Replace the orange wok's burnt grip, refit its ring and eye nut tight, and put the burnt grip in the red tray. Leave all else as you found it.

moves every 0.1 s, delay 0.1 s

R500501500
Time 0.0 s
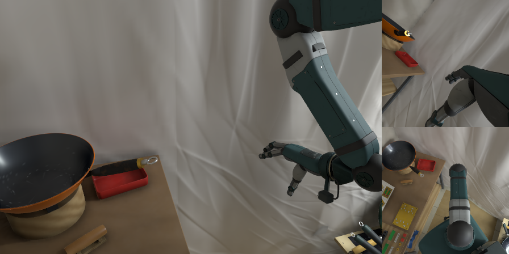C532 R559627400468588536449452572096t515488623i521606624m504606625e555531411

B500500498
B500500491
B500500482
B500500472
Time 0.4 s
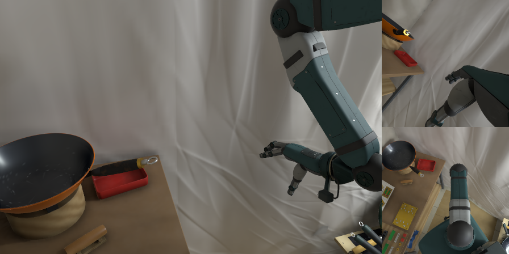C532 R560627400469588536450452573096t515488623i521606624m504606625e555531412

B500500464
B500500456
B500500449
R501501501 B500500441
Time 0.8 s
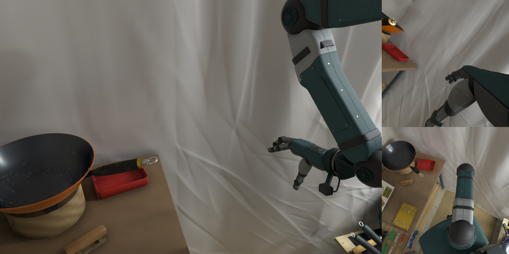C532 R567627407473588539459452578096t515488623i521606624m504606625e563531418

B500500435
B500500429
B500500425
R500501500500500500500 B500500422
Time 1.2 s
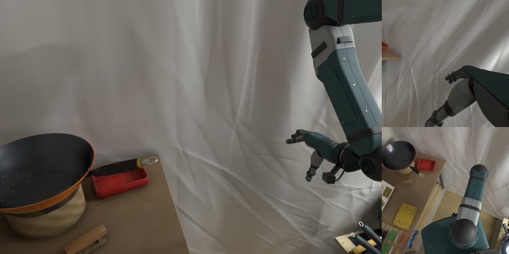C532 R581627416482588544475452584096t515488623i521606624m504606625e578531428

B500500419
B500500417
B500500416
B500500417
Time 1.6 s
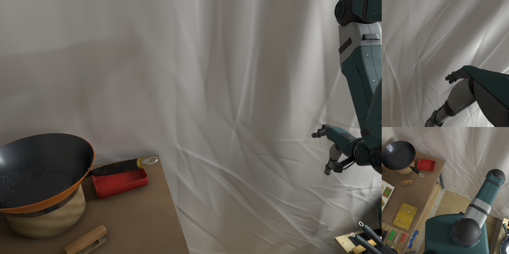C532 R600627423493588547496453588096t515488623i521606624m504606625e600531435

B500500418
B500500420
B500500423
B500500427
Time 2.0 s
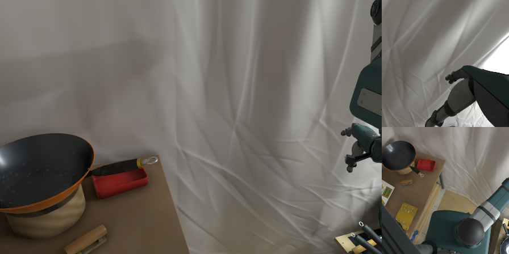C532 R620627426504588548517453586096t515488623i521606624m504606625e623531437

B500500433
B500500439
B500500446
B500500453
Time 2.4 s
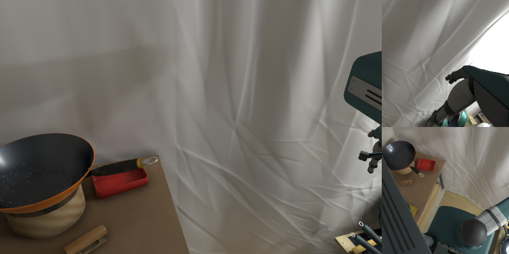C532 R636627424513588546534453581096t515488623i521606624m504606625e642531434

B500500461
B500500469
R499501500 B500500478
B500500487
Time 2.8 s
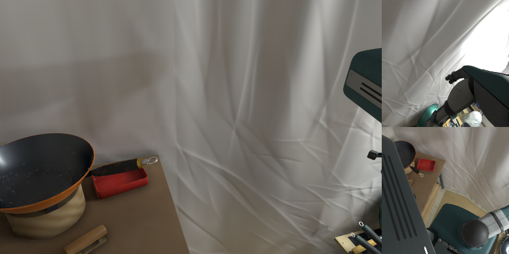C532 R645627422518588544543453577096t515488623i521606624m504606625e654531431

B502500495
R500501500500500500500 B512500499
B528500501
B542500501
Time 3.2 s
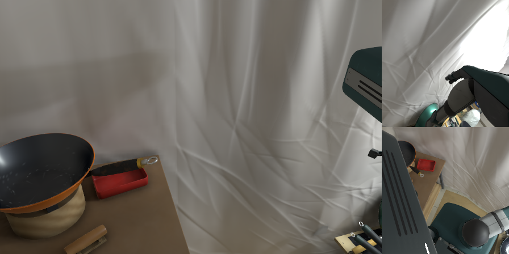C532 R646626424519588544544452576096t515488623i521606624m504606625e655531432

B549500501
B548500501
B540500501
B525500500
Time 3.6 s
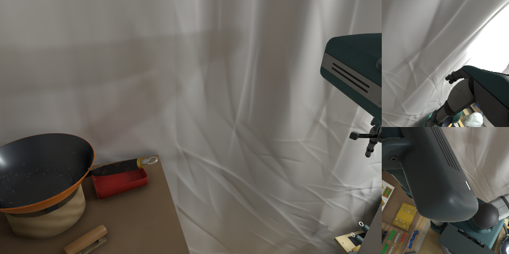C532 R644627445519588544543453577096t515488623i521606624m504606625e653531451

R500501498
hold
hold
hold
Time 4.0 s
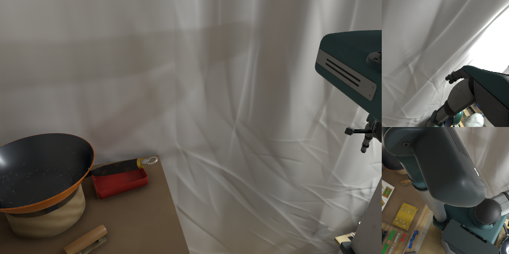C532 R644627448519588544544452576096t515488623i521606624m504606625e653531457

hold
hold
hold
hold
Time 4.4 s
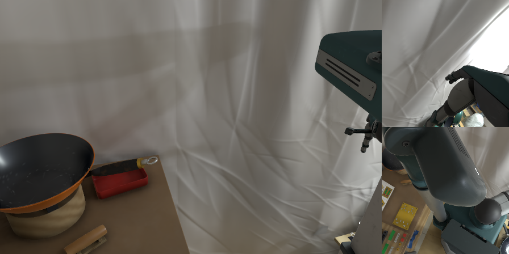C532 R644627448519588544543453577096t515488623i521606624m504606625e653531457

hold
hold
R500502500
R500505500e500502501
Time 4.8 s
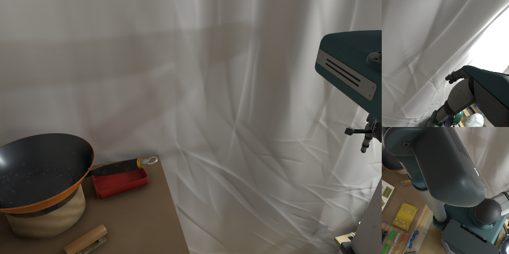C532 R644627448519588544543453577096t515488623i521606624m504606625e653531457

R500510500e500507501
R500513500e500510500
R500516500e500513500
R500520500e500517500
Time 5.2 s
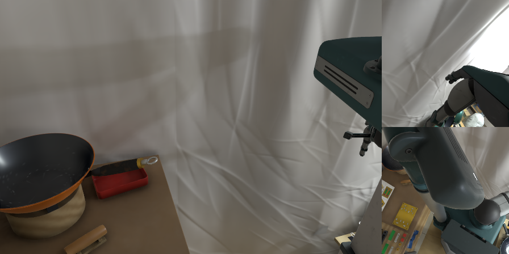C532 R644631448519588544543452577096t515488623i521606624m504606625e653535457

R500524500e500520500
R500525500e500521500
R500525500e500521500
R500523500e500519500
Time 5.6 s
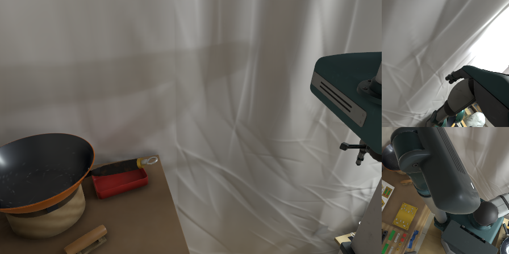C532 R644641448519588544543452576096t515488623i521606624m504606625e653544457

R500520500e500517501
R500521500e501518501
R500524500e500521500
R500523500e500519500
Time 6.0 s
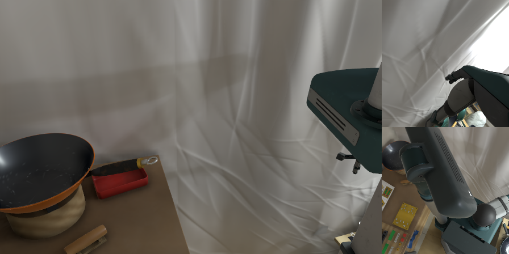C532 R644650448519588544543452577096t515488623i521606624m504606625e653553457

R500519500e500516501
R500519500e501517501
R500522500e501519501
R500524500e500521500
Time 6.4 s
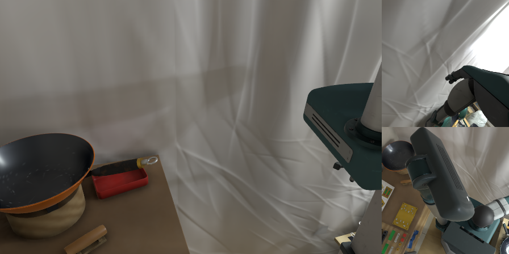C532 R644659448519588544543453577096t515488623i521606624m504606625e653562457

R500523500e500520500
R500523499e500520500
R500522500e500519500
R500521500e500518501
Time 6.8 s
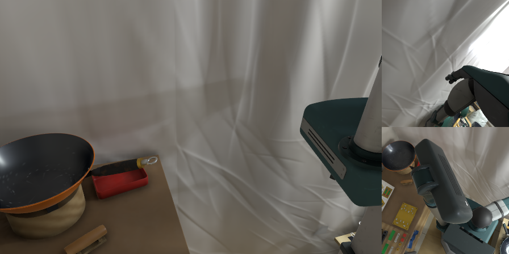C532 R644668448519588544543452576096t515488623i521606624m504606625e653571457

R500521500e500518501
R500523500e500519500
R500520500e500517500
R500519500e500516501
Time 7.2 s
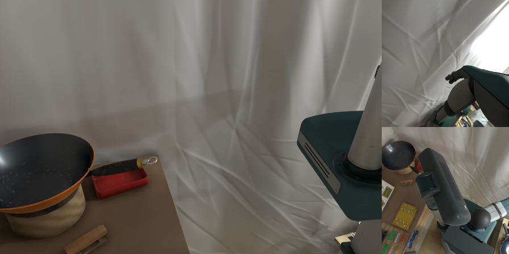C532 R644677448519588544543452577096t515488623i521606624m504606625e653580457

R500520500e501517501
R500522500e500519501
R500522500e500519501
R500524500e500520500
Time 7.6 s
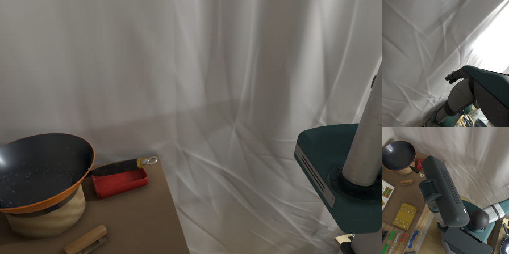C532 R644685448519588544543453577096t515488623i521606624m504606625e653588457

R500522500e500519500
R500521500e500518501
R500521500e501518501
R500523500e500520500
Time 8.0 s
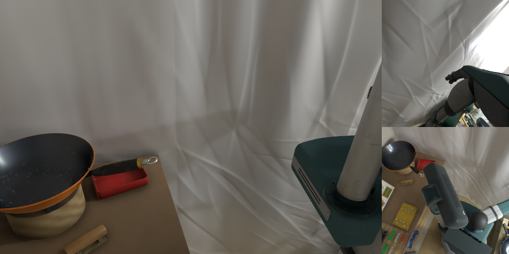C532 R644694448519588544543453577096t515488623i521606624m504606625e653597457

R500523500e500519500
R500521500e500517500
R500518500e501515501
R500519500e501516501
